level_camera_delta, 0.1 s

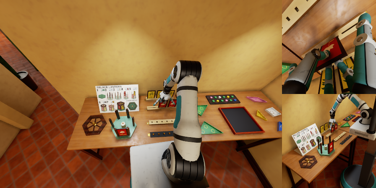R 228 856 618, 0 100 0, -6 0 100, 1, tips 0 -8 146, 99 -32 140, 6 7 146, -6 7 147, -99 -32 141. Base. Camera 1816, 0 76 64, 100 0 0

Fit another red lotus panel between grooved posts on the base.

R501491500500500500506t500519486i501500500m489485487r512484486l500499500
